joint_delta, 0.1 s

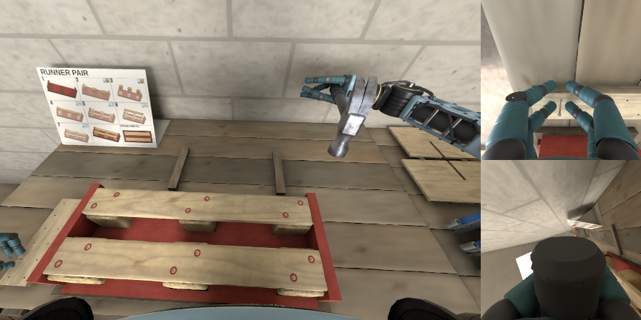R joints 93 60 -102 75 11 55 -82, 612 -203 271, 36 93 1, -30 12 -95, 0, tips 18 23 127, 19 33 141, -19 11 140, -19 -10 140. L joints 89 119 -103 94 -82 79 -29, 219 602 11, -1 -16 -99, 100 -5 0, 13, tips 19 14 131, 19 -15 131, -19 -15 131, -19 15 131. Torso joints 634. Base. Head 0 50. Camera 130 0 517, 64 0 -77, 0 -100 0

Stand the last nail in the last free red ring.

R507500492501495498527500t500532464i500441482m500490497r500500500 L553441437361601566408499t500500500i500500500m500500500r500500500 T502 B500500500 E500500
